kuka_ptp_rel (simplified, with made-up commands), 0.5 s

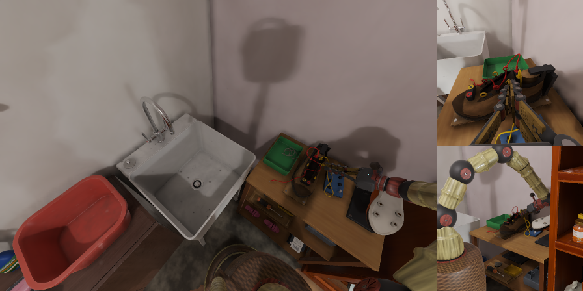R joints 18 30 28 81 62 71 43, 671 34 133, 15 83 -54, 98 -17 0, 1. Torso joints 159. Base. Head 39 54. Camera 36 235 842, 46 37 -81, 62 -78 0

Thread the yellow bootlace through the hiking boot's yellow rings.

PTP_REL {A1 0.15, A2 0.57, A3 0.25, A4 -0.21, A5 1.41, A6 1.32, A7 -0.92}
GRIP(0.0)
